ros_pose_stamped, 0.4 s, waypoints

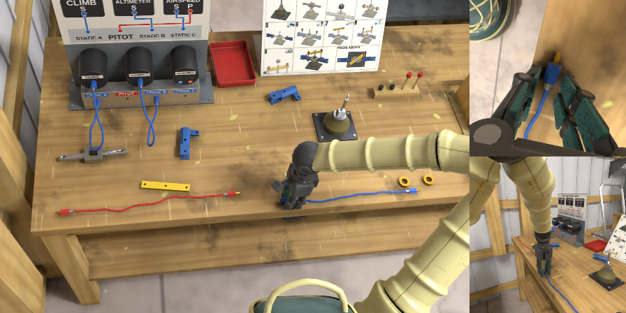R 504 -336 18, 0 1 -100, 95 -32 -1, 29. Camera 22 214 1354, 43 -29 -85, -43 -90 9
pose: {position: {x: 0.5043, y: -0.3363, z: 0.0184}, orientation: {x: -0.814, y: -0.581, z: -0.001, w: 0.004}}
gripper: {position: 0.0293}

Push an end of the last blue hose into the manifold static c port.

pose: {position: {x: 0.5044, y: -0.3366, z: 0.0151}, orientation: {x: -0.814, y: -0.581, z: -0.001, w: 0.004}}
gripper: {position: 0.0004}
